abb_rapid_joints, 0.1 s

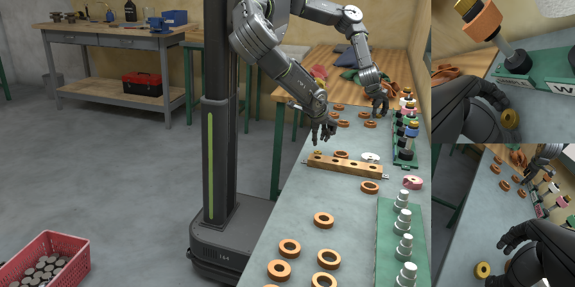R joints 77 73 -125 122 63 -17 -9, 339 -220 55, 0 0 -100, 43 90 0, 39, tips 12 13 105, 20 65 106, 5 65 105, -8 34 55, -18 32 50. L joints 76 31 -122 88 44 -73 135, 523 232 13, 0 -1 -100, -58 -82 1, 39, tips 13 -14 104, 21 -65 106, 5 -65 105, -8 -34 56, -17 -32 50. Torso joints 780. Base. Camera 442 -1351 563, -35 83 -43, 92 39 0
T_ROB_R: MoveAbsJ [76.8,73.0,-124.9,121.7,62.9,-16.9,-9.3], vmax, fine, tool0;
T_ROB_R: g_MoveTo 38.9;
T_ROB_R: Set_thumb [12.1,13.4,104.6];
T_ROB_R: Set_index [20.5,64.7,105.6];
T_ROB_R: Set_middle [5.1,65.1,105.4];
T_ROB_R: Set_ring [-8.0,33.5,55.3];
T_ROB_R: Set_little [-17.9,32.3,49.8];
T_ROB_L: MoveAbsJ [76.4,31.5,-122.4,87.7,43.8,-73.4,135.5], vmax, fine, tool0;
T_ROB_L: g_MoveTo 38.8;
T_ROB_L: Set_thumb [13.0,-13.7,104.3];
T_ROB_L: Set_index [20.6,-65.1,105.7];
T_ROB_L: Set_middle [5.2,-65.1,105.1];
T_ROB_L: Set_ring [-7.9,-33.6,55.5];
T_ROB_L: Set_little [-17.5,-32.4,50.0];
Set_torso [779.9];
Set_base [0.0,0.0,0.0];

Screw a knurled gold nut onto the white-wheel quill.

T_ROB_R: g_MoveTo 39.1;
T_ROB_R: Set_thumb [12.1,13.3,104.5];
T_ROB_R: Set_index [21.0,64.9,105.2];
T_ROB_R: Set_middle [5.5,65.7,105.3];
T_ROB_R: Set_ring [-8.1,34.0,55.1];
T_ROB_R: Set_little [-17.7,32.3,49.8];
T_ROB_L: g_MoveTo 32.6;
T_ROB_L: Set_thumb [13.0,-18.7,104.3];
T_ROB_L: Set_index [19.6,-58.1,104.7];
T_ROB_L: Set_middle [5.2,-60.1,105.1];
T_ROB_L: Set_ring [-8.0,-34.1,55.1];
T_ROB_L: Set_little [-17.3,-32.3,50.0];
Set_base [0.1,0.0,0.0];
